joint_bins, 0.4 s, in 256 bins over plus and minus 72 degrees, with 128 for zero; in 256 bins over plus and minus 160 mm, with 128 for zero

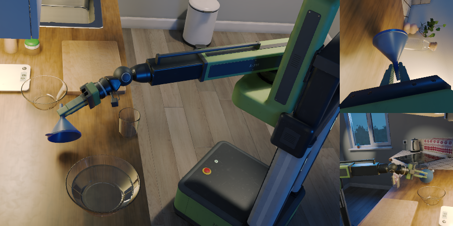R joints -59 182 30 -23 -141, 491 828 111, 31 89 -34, -21 41 89, 18. Torso joints 609. Camera -411 1696 1265, 36 -66 -66, -80 -58 14

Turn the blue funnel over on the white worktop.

133 135 148 108 131 34 128
